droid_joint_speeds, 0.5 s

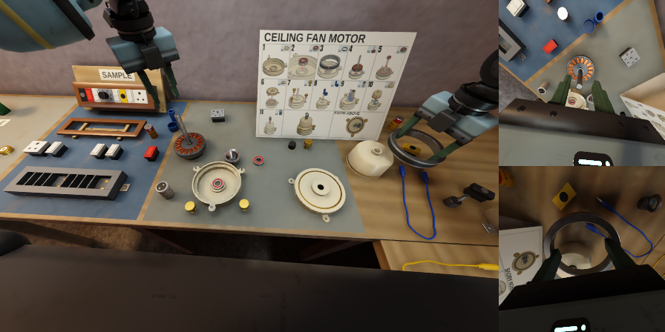R joints 122 65 -87 94 91 -94 -89, 523 -418 917, 1 0 -100, -88 -47 -1, 82. L joints 135 39 -90 85 -80 100 -91, 570 238 1010, 0 1 -100, 67 -74 -1, 40. Torso joints 360. Base. Camera 202 4 1249, 56 4 -82, 6 -100 0

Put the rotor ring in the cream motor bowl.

[0.01, -0.29, 0.01, 0.43, 0.03, 0.00, 0.70, 0.23, 0.04, 0.00, -0.07, 0.00, 0.04, -0.03, -0.01, 0.64, -0.001, 0.000, 0.000, 0.000]
